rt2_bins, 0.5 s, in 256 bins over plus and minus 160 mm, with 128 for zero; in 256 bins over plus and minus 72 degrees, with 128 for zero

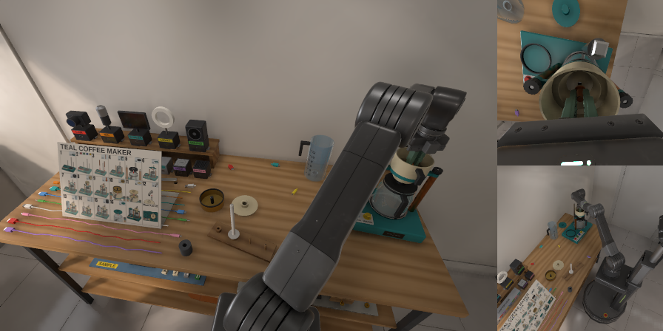R 612 -440 264, -1 0 -100, 16 -99 0, 11. Base. Camera -84 11 780, 76 12 -64, 15 -99 0

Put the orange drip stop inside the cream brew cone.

0 128 129 107 129 128 128 255 128 128 128
